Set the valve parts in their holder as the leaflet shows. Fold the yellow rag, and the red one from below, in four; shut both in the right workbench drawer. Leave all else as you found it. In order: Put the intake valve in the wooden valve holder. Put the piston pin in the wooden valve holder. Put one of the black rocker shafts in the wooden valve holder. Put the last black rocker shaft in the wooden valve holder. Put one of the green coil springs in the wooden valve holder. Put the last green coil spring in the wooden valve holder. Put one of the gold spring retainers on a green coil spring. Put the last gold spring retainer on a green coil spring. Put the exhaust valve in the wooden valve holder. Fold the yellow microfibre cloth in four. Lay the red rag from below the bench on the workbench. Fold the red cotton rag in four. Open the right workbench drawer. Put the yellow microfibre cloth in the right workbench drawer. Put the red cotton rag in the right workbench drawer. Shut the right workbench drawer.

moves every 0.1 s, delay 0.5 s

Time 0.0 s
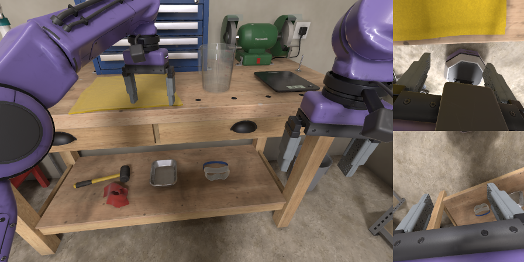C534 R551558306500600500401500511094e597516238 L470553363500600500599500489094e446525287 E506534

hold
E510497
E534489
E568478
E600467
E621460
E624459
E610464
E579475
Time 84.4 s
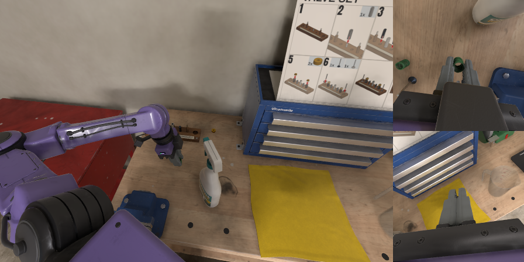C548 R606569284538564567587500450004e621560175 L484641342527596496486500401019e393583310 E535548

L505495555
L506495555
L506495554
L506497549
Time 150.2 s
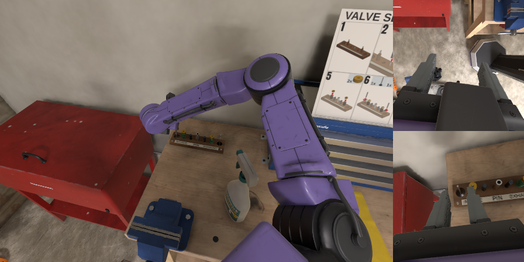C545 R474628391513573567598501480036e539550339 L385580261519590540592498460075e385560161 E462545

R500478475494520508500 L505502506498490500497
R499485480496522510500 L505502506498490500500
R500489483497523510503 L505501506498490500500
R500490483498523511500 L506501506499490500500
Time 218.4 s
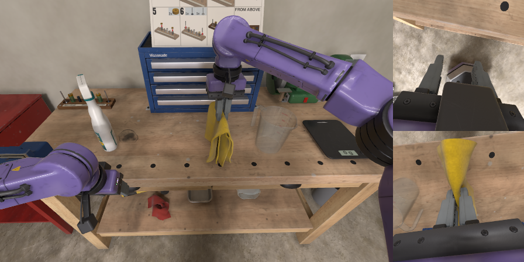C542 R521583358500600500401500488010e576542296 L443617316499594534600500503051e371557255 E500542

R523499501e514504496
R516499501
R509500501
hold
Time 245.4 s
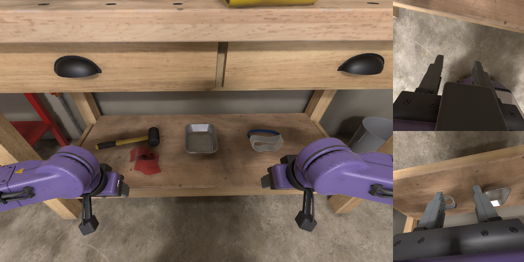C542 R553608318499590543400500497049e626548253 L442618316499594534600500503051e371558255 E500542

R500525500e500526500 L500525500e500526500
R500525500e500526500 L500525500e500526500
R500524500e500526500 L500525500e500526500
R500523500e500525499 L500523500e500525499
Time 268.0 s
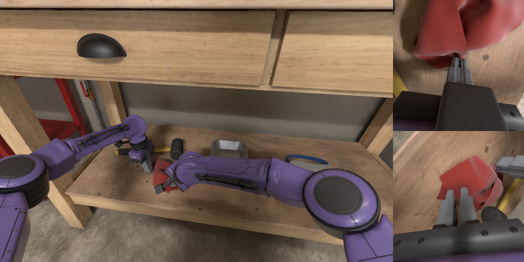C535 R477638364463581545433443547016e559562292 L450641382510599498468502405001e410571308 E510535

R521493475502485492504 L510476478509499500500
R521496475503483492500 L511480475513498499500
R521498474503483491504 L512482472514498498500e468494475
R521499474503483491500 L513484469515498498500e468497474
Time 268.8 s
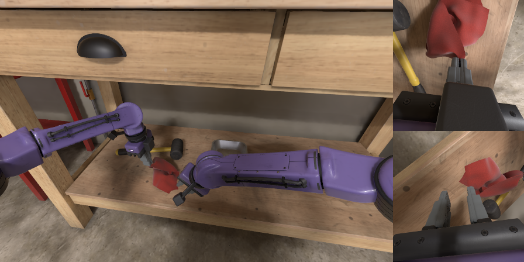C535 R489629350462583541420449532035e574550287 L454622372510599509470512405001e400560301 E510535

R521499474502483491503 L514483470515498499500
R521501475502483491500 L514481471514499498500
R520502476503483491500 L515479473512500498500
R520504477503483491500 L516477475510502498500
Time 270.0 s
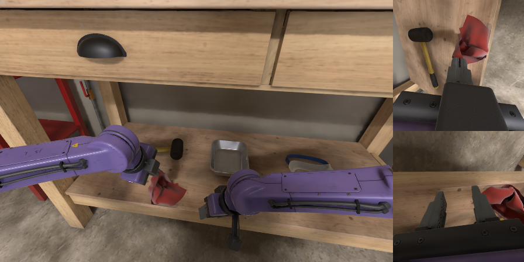C535 R511630325469590530407477472045e598547276 L470602343517584552474554420001e383557282 E510535

R519509479502484491500 L519470481507504498500
R517508481502485492500e512503491 L518472483506503498500
R515507483503487493500e511504492 L516475485506503498500
R511505487502490495500 L512482488505502498500
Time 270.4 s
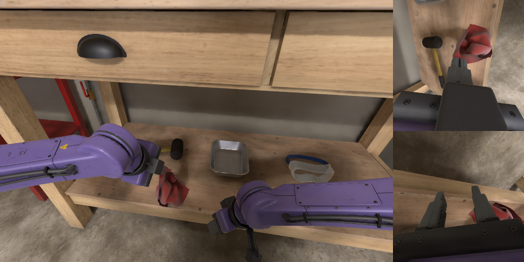C535 R516633318471592528411485457045e601547273 L475593338521579557473561425001e383554281 E510535

R508504490501493496500 L508487492
R505502495 L505493495502501499500
R502501497500498499500
L501498499
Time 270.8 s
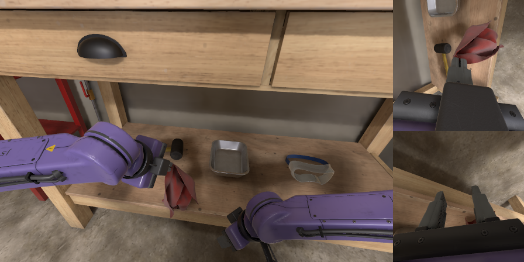C535 R523636311476593526421496439045e607548269 L482582331526574562472568432001e385549281 E510535

hold
R500500500
hold
hold
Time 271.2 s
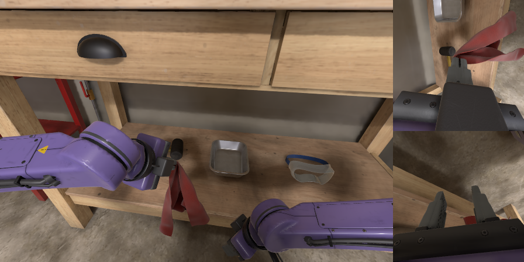C535 R525637309477594525424499435045e608549268 L484579329528571564472570435001e386548281 E510535

hold
hold
hold
hold
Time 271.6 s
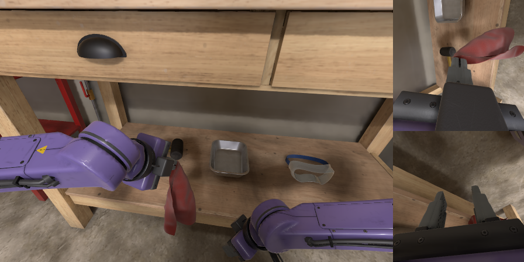C535 R525637308477594525425499434045e608549268 L484579329528571564471570435001e386547280 E510535

hold
hold
hold
hold
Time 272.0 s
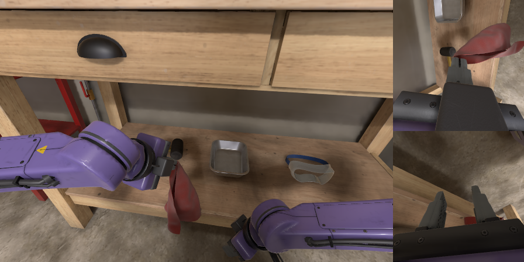C535 R525637308477594525425499434045e608549268 L484579329528571564471570435001e386547280 E510535

hold
hold
hold
hold
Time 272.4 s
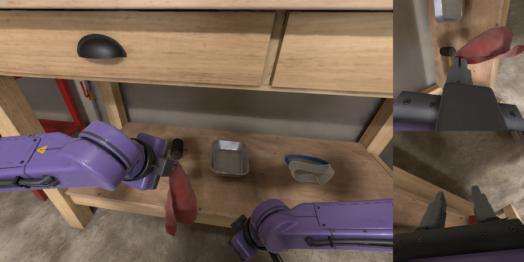C535 R525637308477594525425499434045e608549268 L484579329528571564471570435001e386547280 E510535

hold
hold
hold
hold
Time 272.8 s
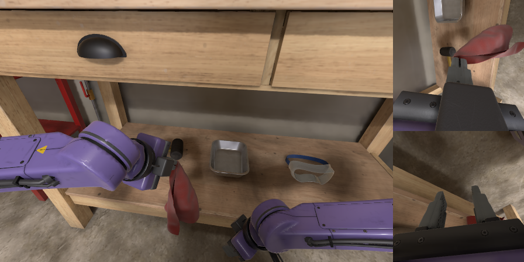C535 R525637308477594525425499434045e608549268 L484579329528571564471570435001e386547280 E510535

hold
hold
hold
hold
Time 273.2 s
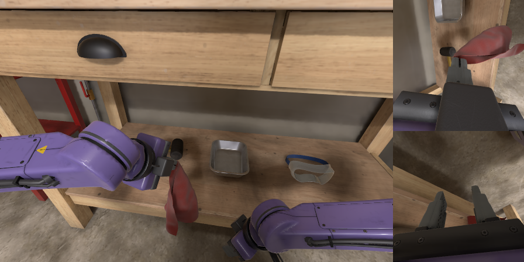C535 R525637308477594525425499434045e608549268 L484579329528571564471570435001e386547280 E510535

hold
hold
hold
hold
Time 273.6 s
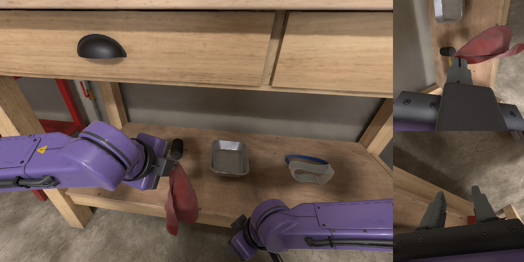C535 R525637308477594525425499434045e608549268 L484579329528571564471570435001e386547280 E510535

hold
hold
hold
hold
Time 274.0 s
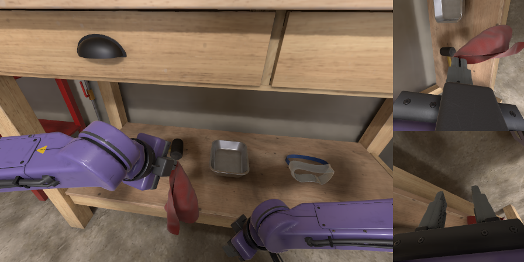C535 R525637308477594525425499434045e608549268 L484579329528571564471570435001e386547280 E510535

B499500501
B489500510
B474499523
B462499535
R499499500 L499499499 B461499536
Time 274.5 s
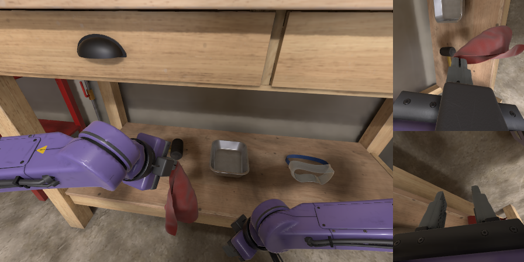C535 R525637308477594525425499434045e608549268 L484579329528571564471570435001e386547280 E510535

B469499528
B484500514
R501501500
R501501500 L501501501
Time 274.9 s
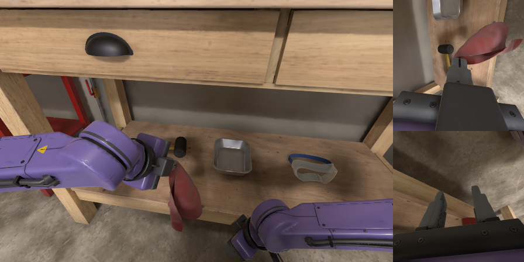C535 R525637308477594525425499434045e607549267 L484579329528571564471570435001e385547277 E510535

hold
hold
hold
hold
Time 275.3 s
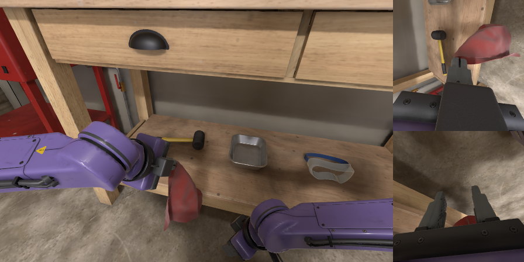C535 R525637309477594526425500434045e608549268 L484579329528571565472571435001e386548281 E510535

hold
hold
hold
R500499500 L500499500
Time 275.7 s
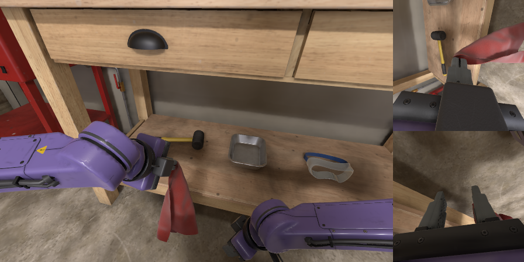C535 R525637308477594525425499434045e608549268 L484579329528571564471570435001e386547280 E510535

R500496500e500496500 L500496500e500496500
R500492500e500492500 L500492500e500492500
R500487500e500487500 L500487500e500487500
R500484500e500483500 L500484500e500483500
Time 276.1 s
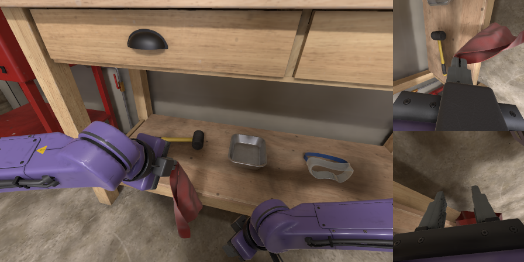C535 R525637308477594525425499434045e608549268 L484579329528571564471570435001e386547280 E510535

R500480500e500479500 L500480500e500479500
R500476500e500476500 L500475500e500476500
R500472500e500473499 L500471500e500473500
R500468500e501471498 L500468500e500471499
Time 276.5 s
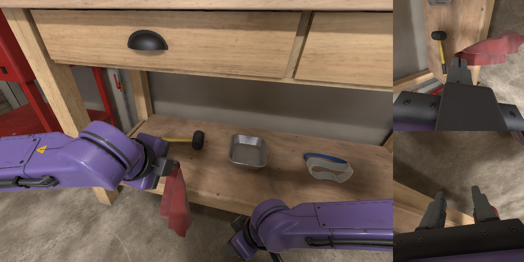C535 R525637308477594525425499434045e608548268 L484579329528571564471570435001e386547280 E510535

R500467500e501470498 L500467500e500471499
R500468500e500470498 L500468500e500471499
R500471500e500472499 L500471500e500473500
R500473500e500473500 L500473500e500473500
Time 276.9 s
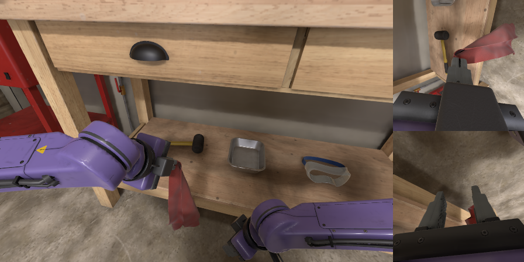C535 R525637308477594525425499434045e608548268 L484579329528571564471570435001e386547280 E510535

R500473500e500473500 L500474500e500473500
R500473500e500473500 L500473500e500473500
R500474500e500473500 L500473500e500474500
R500475500e500474500 L500474500e500474500
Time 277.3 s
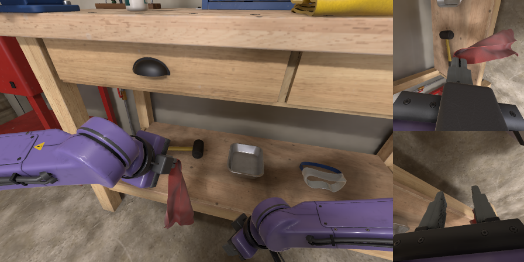C535 R525636308477594525425499434045e609548267 L484577329528571564471570435001e386547280 E510535

R500475500e500475501 L500475500e500475500
R500473500e500474500 L500474500e500474500
R500473500e500473500 L500473499e500474500
R500473500e500473500 L500473500e500473500
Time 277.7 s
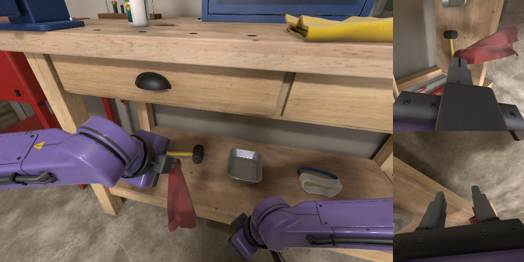C535 R525635308477594525425499434045e609547267 L484577329528571564471570435001e386546280 E510535

R500474500e500473500 L500474500e500473500
R500474500e500474500 L500474500e500473500
R500474500e500474500 L500474500e500474500
R500474500e500474500 L500473500e500474500
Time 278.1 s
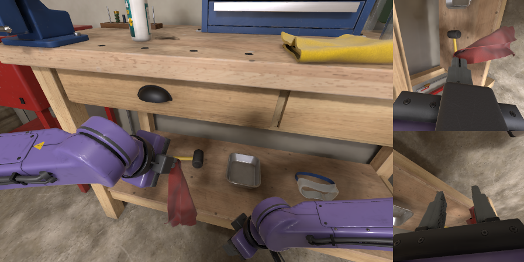C535 R525635308477594525425499434045e609546267 L484577329528571564471570435001e386546280 E510535

R500474500e500474500 L500474500e500474500
R500474500e500474500 L500474500e500474500
R500474500e500474500 L500474500e500474500
R500474500e500474500 L500474500e500474500
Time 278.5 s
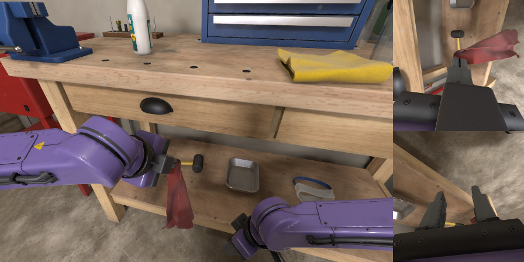C535 R525635308477594525425499434045e609547267 L484577329528571564471570435001e386546280 E510535

R500474500e500474500 L500474500e500474500
R500474500e500474500 L500474500e500474500
R500473500e500473500 L500472500e500474500
R500473500e500473500 L500473500e500474500
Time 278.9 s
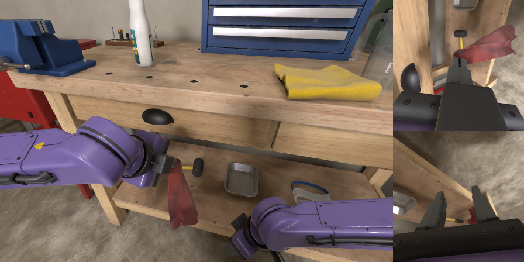C535 R525635308477594525425499434045e609547267 L484577329528571564471570435001e386546280 E510535

R500474500e500474500 L500474500e500474500
R500474500e500474500 L500474499e500474500
R500475500e500475500 L500474500e500474500
R500474500e500474500 L500473500e500474500
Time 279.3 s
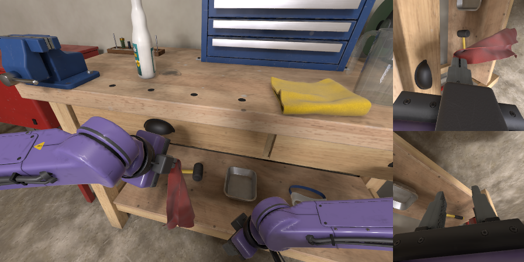C535 R525635308477594525425499434045e609547267 L484577329528571564471570435001e386546280 E510535

R500474500e500474500 L500474500e500474500
R500474500e500474500 L500474500e500474500
R500474500e500474500 L500475500e500474500
R500474500e500474500 L500474500e500474500
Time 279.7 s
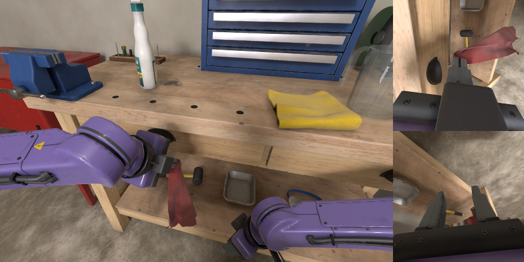C535 R525635308477594525425499434045e608548267 L484577329528571564471570435001e386547280 E510535

R500474500e500474500 L500474500e500474500
R500474500e500474500 L500473500e500474500
R500474499e500474500 L500474500e500474500
R500474499e500474500 L500473500e500474500
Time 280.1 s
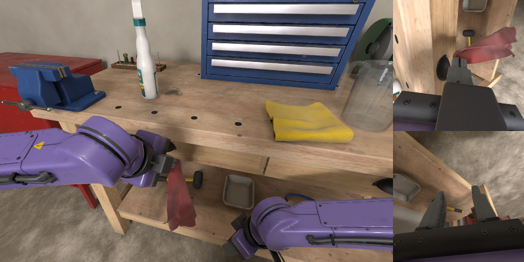C535 R525635309477594525425499434045e608548267 L484577329528571564471570435001e386547280 E510535

R500474500e500474500 L500475499e500474500
R500477500e500475501 L500476499e500475501
R500480500e500477503 L500480500e499476501
R500485500e500482502 L500484500e499481501
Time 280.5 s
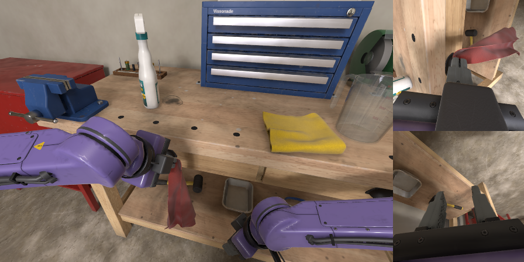C535 R525635309477594525425499434045e608547267 L484577329528571564471570435001e386546280 E510535

R500489500e500487501 L500489500e500487501
R500493500 Le500493500
L500496500
R500498500
